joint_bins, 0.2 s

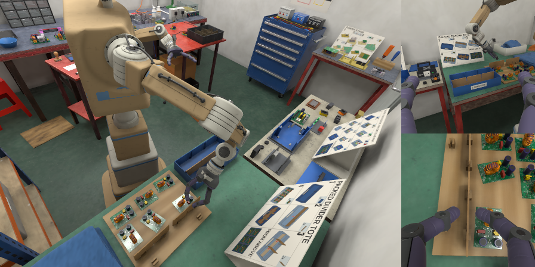R joints 82 58 -130 87 -81 4 10, 136 -539 101, -60 -21 -77, -33 94 0, 20, tips 0 -19 146, 0 18 146. L joints 24 40 -19 102 -65 32 125, 348 106 325, 0 -100 -7, -100 0 -1, 126, tips 0 75 146, 0 -74 147. Torso joints 616. Base. Camera -58 -823 812, 38 59 -71, 89 -43 12

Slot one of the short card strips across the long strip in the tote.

122 123 128 121 133 128 126 40 128 128 128 128 128 128 128 128 128 128 128 128 128 255 128 128 128 128 128 128 128 128 128 128
